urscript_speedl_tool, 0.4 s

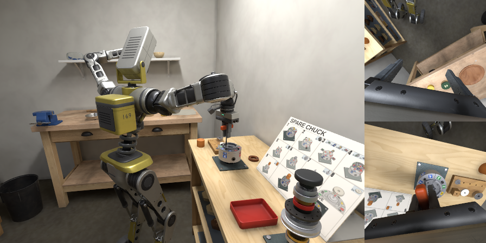R 212 332 878, 3 100 1, -51 1 86, 15. L -319 98 1386, 0 100 0, -78 0 62, 110. Base. Camera 509, -1 28 96, 100 3 0

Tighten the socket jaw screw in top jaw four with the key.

speedl(in_tool([0.002, 0.003, -0.010, -0.08, 0.00, -2.15]), a=5) # right
rq_move(255) # right
speedl(in_tool([0.000, 0.000, 0.000, 0.00, 0.00, 0.00]), a=5) # left
rq_move(0) # left
set_base([0.000, 0.000, 0.000])
